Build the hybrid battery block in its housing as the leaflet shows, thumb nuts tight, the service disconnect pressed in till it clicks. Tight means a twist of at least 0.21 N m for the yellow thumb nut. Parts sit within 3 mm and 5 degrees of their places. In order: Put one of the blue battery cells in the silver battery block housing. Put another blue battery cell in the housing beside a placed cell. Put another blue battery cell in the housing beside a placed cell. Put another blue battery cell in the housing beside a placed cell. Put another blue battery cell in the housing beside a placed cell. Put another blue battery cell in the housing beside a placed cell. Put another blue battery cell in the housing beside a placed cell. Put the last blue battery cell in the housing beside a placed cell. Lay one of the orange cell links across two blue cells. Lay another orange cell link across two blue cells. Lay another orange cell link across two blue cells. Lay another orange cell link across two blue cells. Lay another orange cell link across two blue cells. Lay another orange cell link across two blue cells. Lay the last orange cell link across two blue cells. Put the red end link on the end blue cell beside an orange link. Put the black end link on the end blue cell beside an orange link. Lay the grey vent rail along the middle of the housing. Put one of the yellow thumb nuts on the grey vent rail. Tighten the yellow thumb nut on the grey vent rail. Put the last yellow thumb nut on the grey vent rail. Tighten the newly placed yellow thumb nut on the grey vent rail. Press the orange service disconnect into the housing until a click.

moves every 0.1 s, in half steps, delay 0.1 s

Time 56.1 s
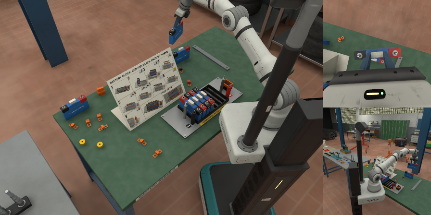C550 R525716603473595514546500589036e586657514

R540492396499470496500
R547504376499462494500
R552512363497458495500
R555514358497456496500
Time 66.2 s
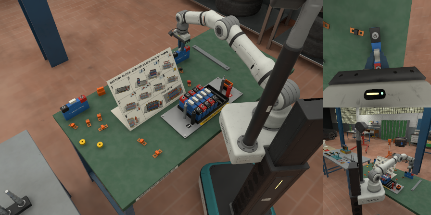C550 R533757593500600500437500578016e579670517

R505448487500506500500
R512432469500514500500
R522426445500526500500
R532434424500534500500
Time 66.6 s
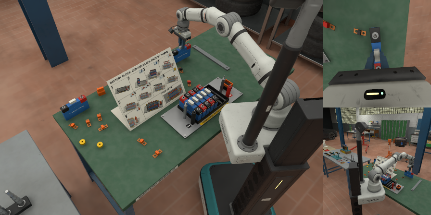C550 R534750590500600500441500581016e580663515

R540442404500544500500
R547448391500550500500
R550452382498556500500
R553454375498558500500
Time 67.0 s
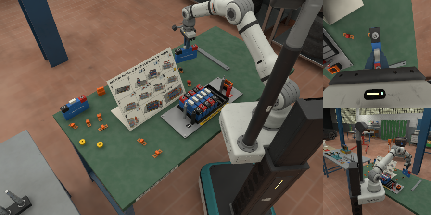C550 R541739573500600501466499594016e587639502

R554458373498558498500
R554460373500558498500
R552464373498558498500
R552466373498560500500
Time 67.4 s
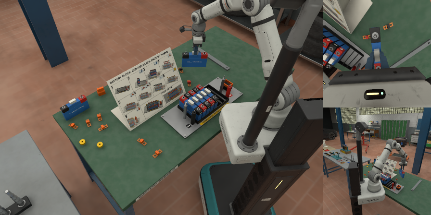C550 R552731548500600501507499600016e595620485

R553470375498560500500
R553472375500558498500
R551476378498556498500
R548482384498554500500
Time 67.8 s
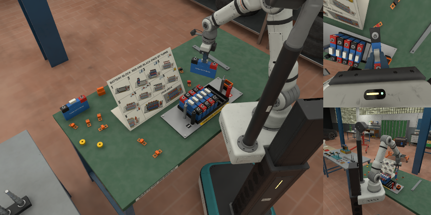C550 R562726523500600501546500589016e606608466

R542494402498546500500
R532506426500536498500
R518530456500522498500
R506550478500512500500
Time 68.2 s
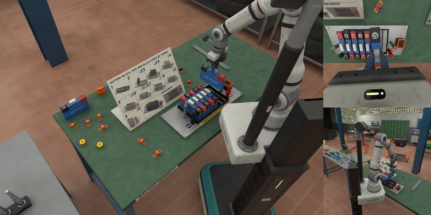C550 R571726502500600500572500569016e615602452

R498566488
R494570491
R495562493
R497546496
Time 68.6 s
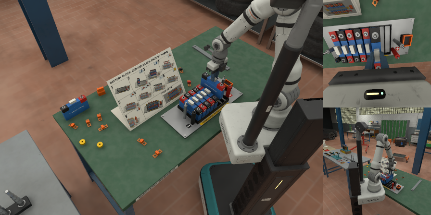C550 R571738499499600501576500565016e609605458

R498526498
R500512498
R500502498
hold
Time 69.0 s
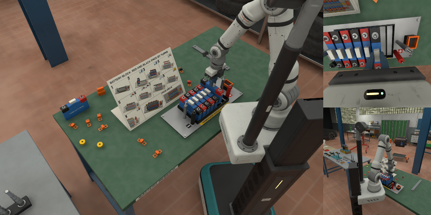C550 R570746499500600500576500565016e603608464

R500496500
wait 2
R500498500
R498502498
R497504496
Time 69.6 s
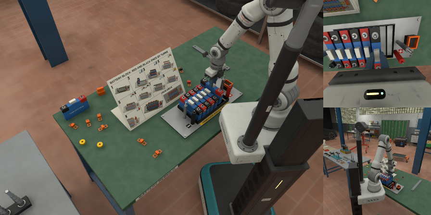C550 R570747499500600500576500565016e603608464

R499506496
R502506498
R502508500
R500508500
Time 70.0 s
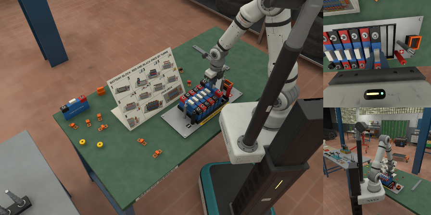C550 R570749498500600500576500565016e601609466

R500508500
R500506500502500500500
R502506500
R502508500
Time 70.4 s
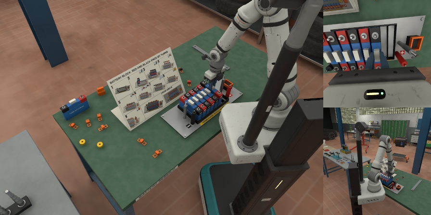C550 R570751498500600500576500565016e599610467

R500508500
R500508500
R500506500
R502502500
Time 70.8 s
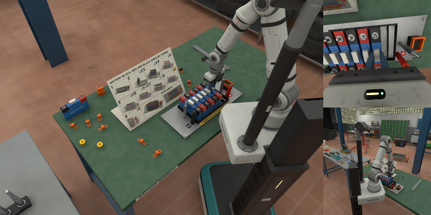C550 R570754498500600501576500565016e598611469

hold
hold
R500496500
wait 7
R500500500500500500515
R500500500500500500508
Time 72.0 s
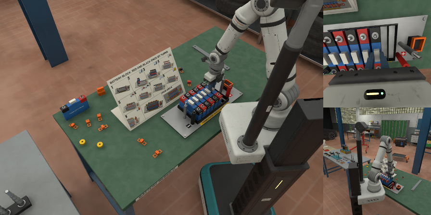C550 R570754498500600501576500565016e597611469

R502502500
hold
hold
hold
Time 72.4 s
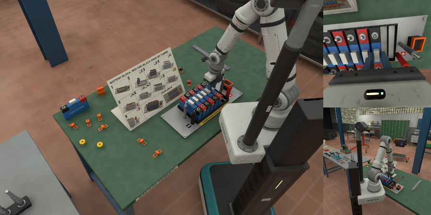C550 R570755498500600501576500565024e597612469

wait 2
R500492498
R500482498
R500466500
R500454500
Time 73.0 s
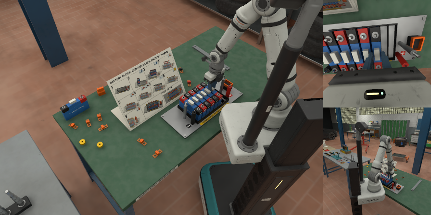C550 R570752498500600501576500565024e598611468

R500458500
R500472500
R500486500
hold
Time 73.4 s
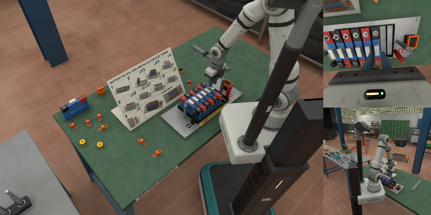C550 R570745498500600501576500565024e604607463

R500498500
hold
hold
B498500502
R500500500 B493500509
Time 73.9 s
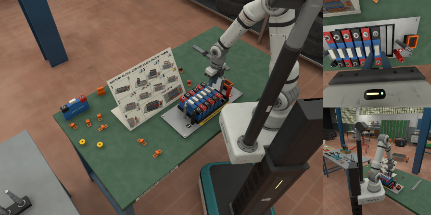C550 R570745498500600501576500565024e604607462

B486500519
B478499533
R499498496 B470499546
B463499558
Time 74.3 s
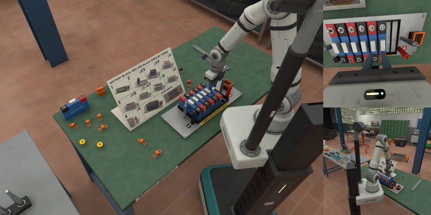C550 R568745489500600501573500568024e604607456

R498500498 B457499570
B451498581
R499500496 B447497591
B444497600
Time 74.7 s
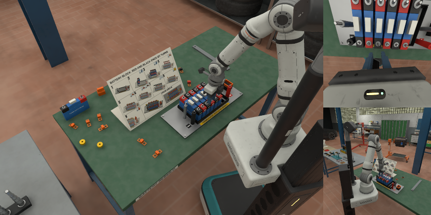C550 R563745463500600501565500576024e603607436

B443495607
B442494612
B444493614
B445492612
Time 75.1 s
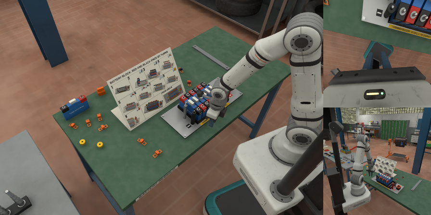C550 R561745426499600501549500587024e604607408

B447490608
B451490596
B457492585
B463490570
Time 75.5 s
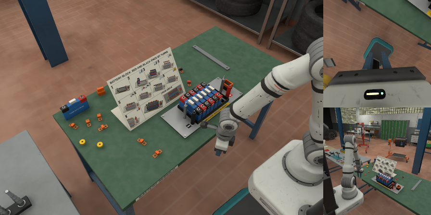C550 R562744387499600501528500596024e609607379

R499502504 B466487545
B474489530
B483490517
R488504502 B490488500
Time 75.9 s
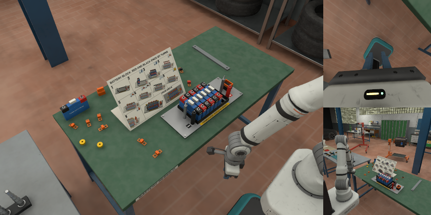C550 R565745363499600501514499599024e614607361

B498487496
R503498504 B505487499
B511488507
B516488519
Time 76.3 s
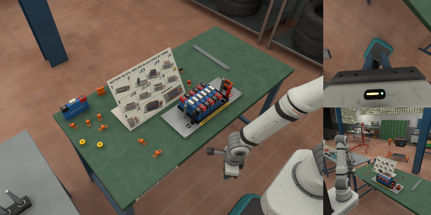C550 R565745366499600501515499599024e615607360

B521489530
B527490540
B532491552
B537492562
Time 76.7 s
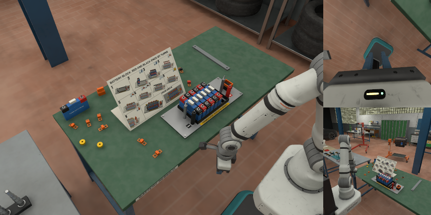C550 R558745372499600501514500599024e609607366

R502500498 B542494571
R500500498 B546496577
B550497582
B553499586
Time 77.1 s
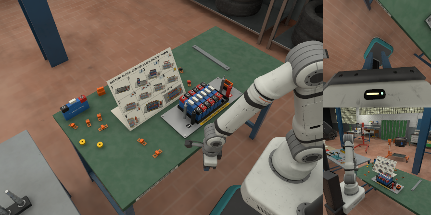C550 R544745375499600500506500600024e596607373

B555501588
R498500498 B557503589
R500500498 B558505588
B559507586
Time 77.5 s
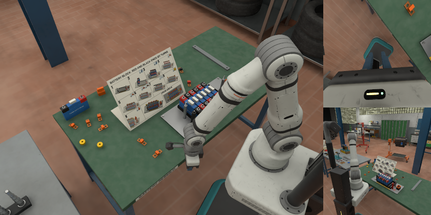C550 R526745375499600500493500600024e578607380

B559509583
B558510577
B559512573
B559514561
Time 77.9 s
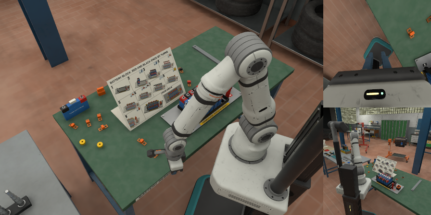C550 R507744368499600500474500596024e553607383

B554511550
B549511542
R507496503 B546514528
B541514523
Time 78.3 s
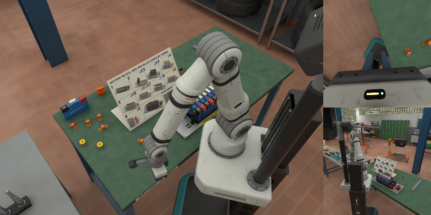C550 R492744362499600500461500592024e538607383

B538513523
B536514519
R500500500 B532515514
B526515510
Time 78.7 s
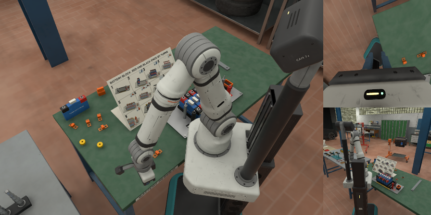C550 R481745357499600500454500589024e525607383

B521515505
B516515500
B510516494
hold
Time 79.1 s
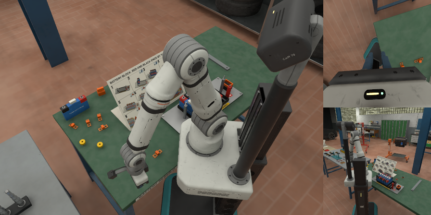C550 R475745355499600500450500587024e517607382

R502498502
hold
hold
hold
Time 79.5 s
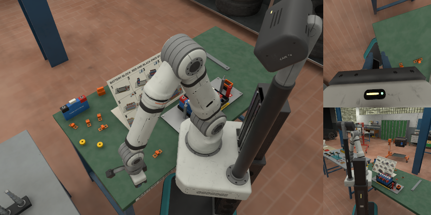C550 R474745356499600500451500587024e516607383

hold
hold
hold
R492494512500500500508 B500500500
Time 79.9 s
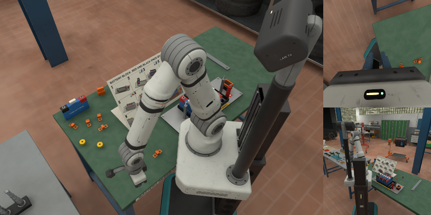C550 R474745356499600500451500587024e516607383

R483490528
R464488556500498500500
R449488582
R433490605500498500500
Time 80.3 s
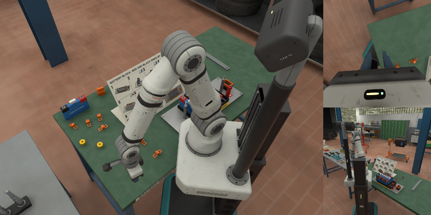C550 R469743364499600500450500587032e516607386

R426492621500496500500
R422494628
R420496628502496500500
R418496629502496502500
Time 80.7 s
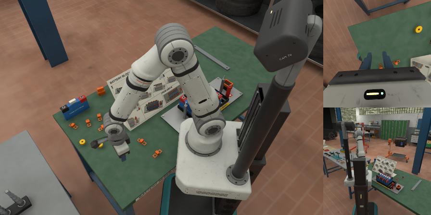C550 R453741391500600499448501586032e508608398

R418498631502496502500
R418498631502496502500
R420498630502496500500
R420498628502496500500
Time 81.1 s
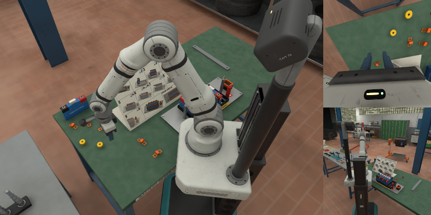C550 R438741414499600499446500584032e501611406

R420498628502496500500
R418500631502496502500
R420500630502496502500
R425500633502496500500
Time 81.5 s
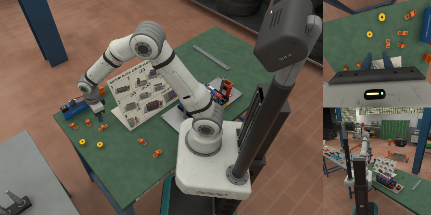C550 R421740443500600500443500583032e488621421

R433500636500496500500
R449502643500496500500
R470502647502496502500
R503502646502496502500
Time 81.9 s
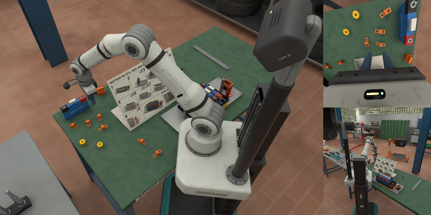C550 R411740467500600499441501581032e482630432

R532502640
R565504630500496500500
R589504619
R607506605502496500500
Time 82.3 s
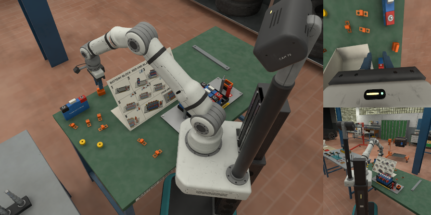C550 R421741497500600499439501579032e486636449

R613508598
R609512588502496500500
R597516578
R573516557
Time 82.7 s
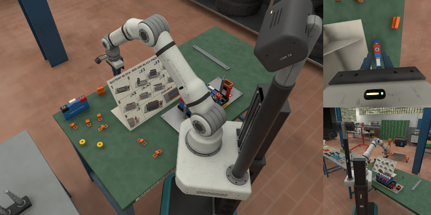C550 R441743514500600500437500578032e494634456

R548516537500498500500
R526514519
R514514509
R505508503
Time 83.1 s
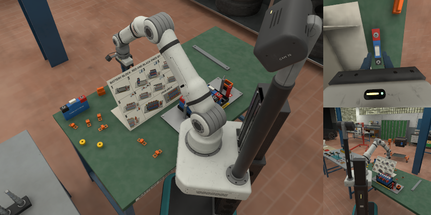C550 R450746521500600499437500577032e499635462

hold
hold
R500514502
R500530502
R500542502502502500500
